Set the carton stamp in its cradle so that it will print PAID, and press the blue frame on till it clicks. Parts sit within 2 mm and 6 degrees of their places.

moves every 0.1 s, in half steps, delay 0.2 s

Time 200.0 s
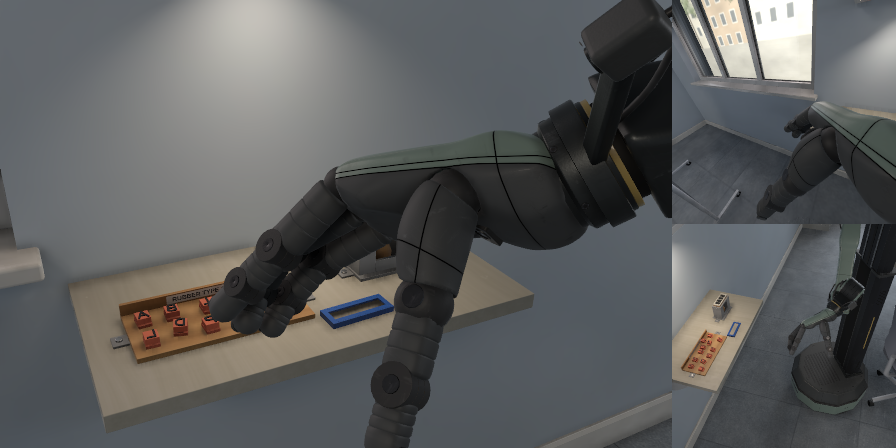C525 R497552323447575460438498579115t519487648i527625649m505626650r484626645e598575358

hold
Rm500498500
Ri497500500m500477498r500488501
Ri495500500m501448482r500451492
Ri493500499m502435455r502430465
Rm502452449r503439437
Rm502479463r504471444
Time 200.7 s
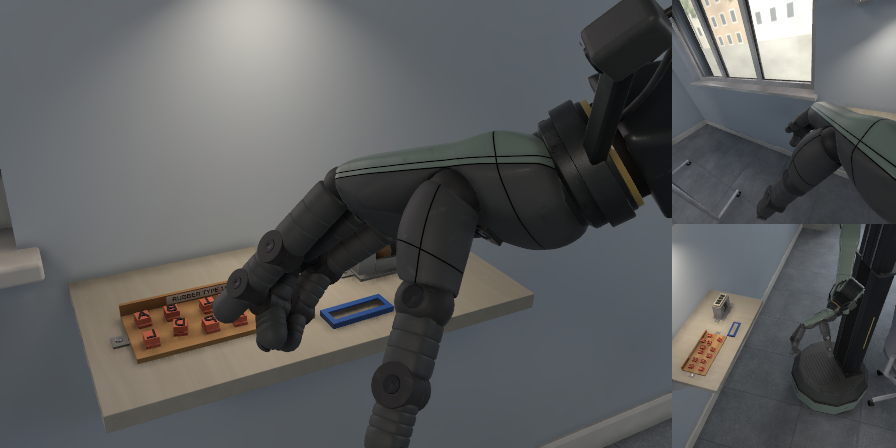C525 R497552323447575460438498579099t519487648i524624649m506587641r483593644e598575358

Rm501495485
Rm501498492r500500491
Rm500500494
B505500500
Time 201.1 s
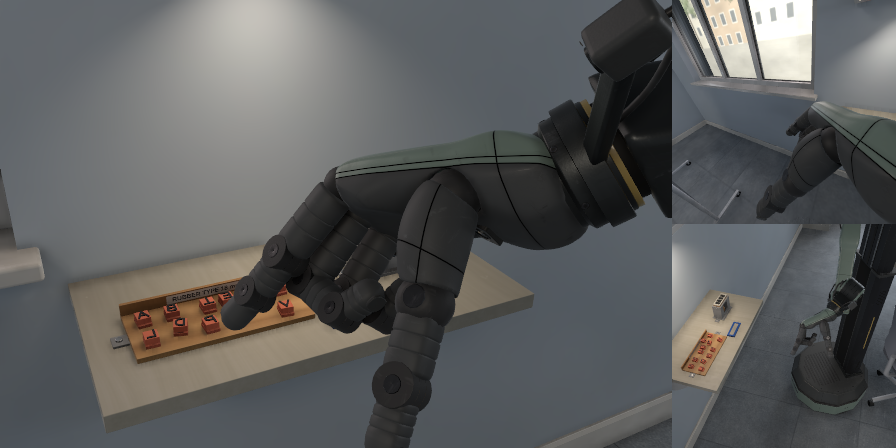C525 R497552323447575460438498579081t520487647i520621650m508553595r487549581e598575358

B516500500
B528500500
B534500500
B530500500
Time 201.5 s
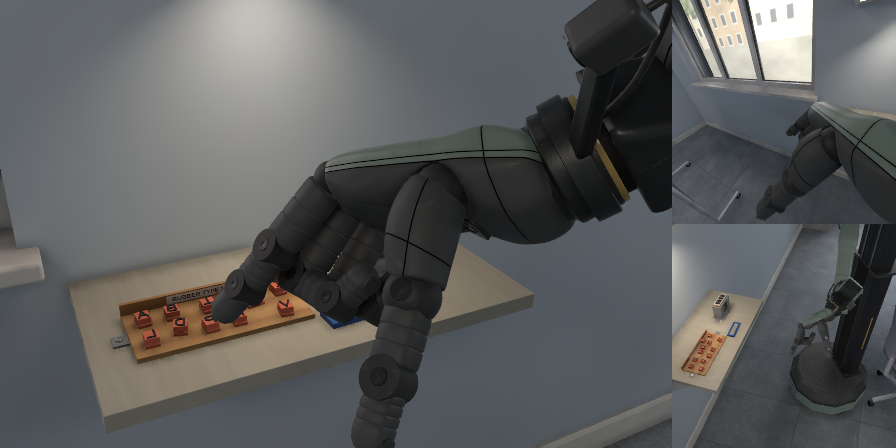C525 R494552325446574460439497579081t520487647i520621650m508553589r487548580e595575359

B518500500
hold
hold
hold
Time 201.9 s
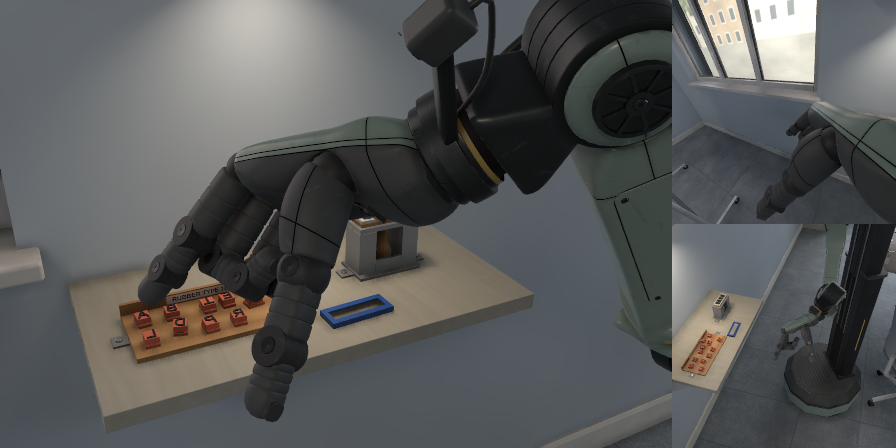C525 R482553332447575460438499579081t520487647i520621650m508553589r487548580e585575365

hold
hold
hold
hold
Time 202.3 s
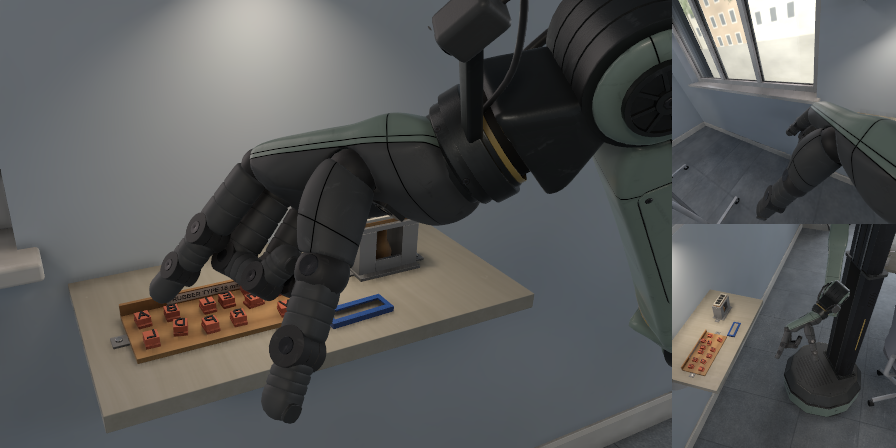C525 R484552331447574460438498579081t520487647i520621650m508553589r487548580e585575365

R504500502i500501500
R495510519502502499500t500503501i500497500
R487522540t500507501i500494500
R484534560501504497500t500510501i500491500
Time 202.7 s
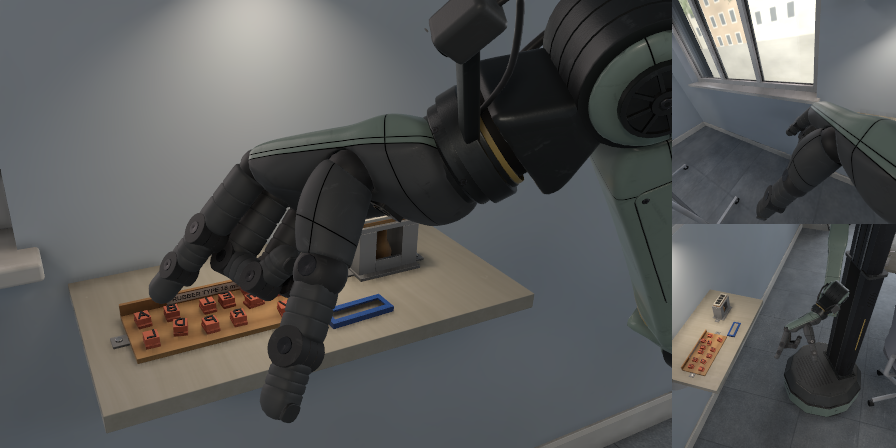C525 R484552331446575460439498579081t520487647i520621650m508553589r487548580e585575365

R485540574502504496500t500511501i500490500
R486542580502504496500t500510500i500490500
R486544583502506496500t500511500i500489500
R482544585502506496500t500510500i500489500
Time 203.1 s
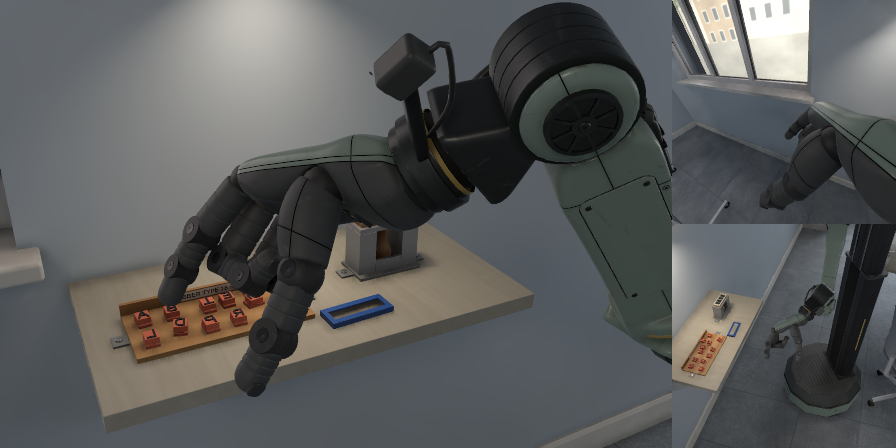C525 R480560345447577463441498580064t520499649i520609650m508553589r487548580e586578372

R482546585502506496500t500510500i500489500
R484546584502506496500t500510500i500489500
R486542583502506496500t500509500i500489500
R487544584502506496500t500509500i500489500
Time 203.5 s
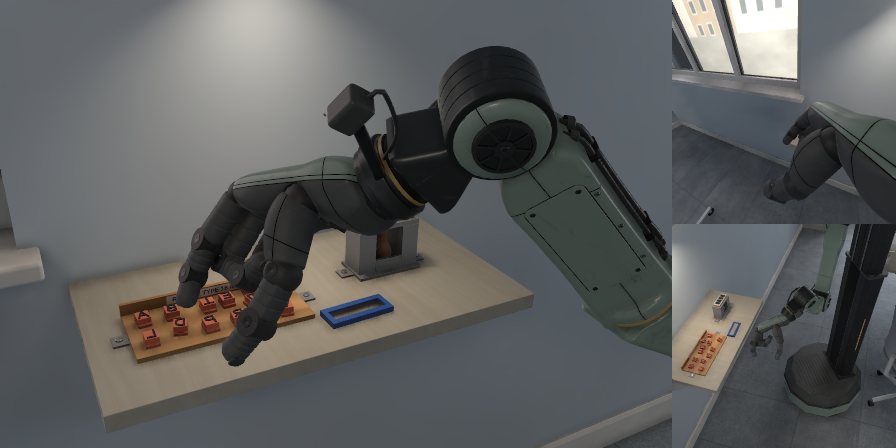C525 R477571364448579466444499583044t520511649i520596650m508553589r487548580e589582381

R485544585503506498500t500510500i500489500
R487544584503506498500t500510500i500495500
R488544583502506496500t500510500i500495500
R488544583502506496500i500499500
